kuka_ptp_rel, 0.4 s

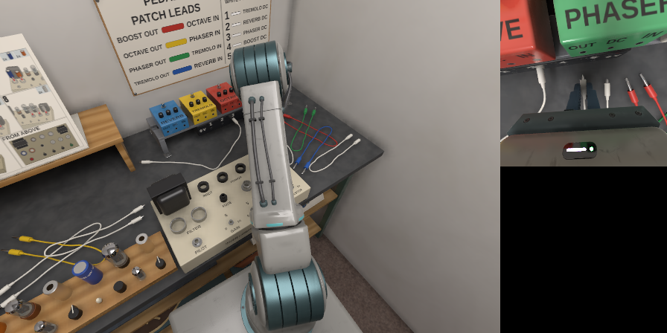R joints 20 48 -17 81 36 39 -55, 659 -301 41, 35 0 -94, 0 -100 0, 10. Torso joints 518. Base. Head -30 50. Camera -9 111 666, 56 -32 -76, -50 -87 0

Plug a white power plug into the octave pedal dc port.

PTP_REL {A1 -4.76, A2 -8.14, A3 -0.91, A4 6.48, A5 -2.86, A6 1.29, A7 2.33}
GRIP(0.0)
